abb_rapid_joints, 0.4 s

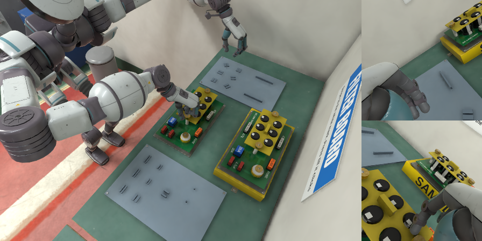R joints 144 29 -105 114 63 -62 73, 725 74 894, 3 1 -100, 93 37 3, 7, tips 5 39 153, 40 76 154, 9 56 87. L joints 148 81 -99 108 79 -67 30, 726 486 975, 1 -1 -100, -100 0 -1, 29, tips 22 -33 153, 34 -82 155, 9 -83 154. Torso joints 269. Base. Camera 1031 -477 1721, -31 50 -81, 84 54 2
T_ROB_R: MoveAbsJ [143.9,29.0,-105.2,113.9,63.1,-62.4,73.4], vmax, fine, tool0;
T_ROB_R: g_MoveTo 6.6;
T_ROB_R: Set_thumb [4.8,39.1,153.2];
T_ROB_R: Set_index [40.0,76.0,154.5];
T_ROB_R: Set_middle [9.0,56.1,86.9];
T_ROB_L: MoveAbsJ [148.3,80.8,-99.3,108.1,79.3,-66.9,29.9], vmax, fine, tool0;
T_ROB_L: g_MoveTo 28.9;
T_ROB_L: Set_thumb [21.8,-33.1,152.8];
T_ROB_L: Set_index [33.9,-82.2,154.8];
T_ROB_L: Set_middle [9.4,-82.7,154.2];
Set_torso [269.3];
Set_base [0.0,0.0,0.0];

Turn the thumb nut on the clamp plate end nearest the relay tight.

T_ROB_R: g_MoveTo 0.0;
T_ROB_R: Set_thumb [17.9,55.3,151.9];
T_ROB_R: Set_index [33.7,59.3,150.9];
T_ROB_R: Set_middle [9.0,56.1,86.5];
T_ROB_L: g_MoveTo 29.3;
T_ROB_L: Set_thumb [21.9,-33.2,153.2];
T_ROB_L: Set_index [33.9,-82.3,154.8];
T_ROB_L: Set_middle [9.3,-82.3,154.2];
